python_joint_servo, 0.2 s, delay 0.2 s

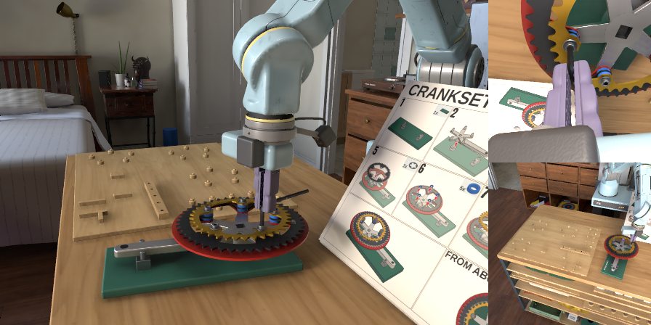R joints -28 49 -7 84 -8 54 -15, 606 237 943, 1 0 -100, 33 -94 1, 4. Torso joints 580. Base. Camera 822 714 1156, -34 -89 -29, -93 35 1
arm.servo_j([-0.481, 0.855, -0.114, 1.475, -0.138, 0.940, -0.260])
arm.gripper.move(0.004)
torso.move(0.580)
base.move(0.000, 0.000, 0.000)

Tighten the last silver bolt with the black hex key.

arm.servo_j([-0.615, 0.888, -0.331, 1.450, 0.056, 1.001, 0.385])
arm.gripper.move(0.000)
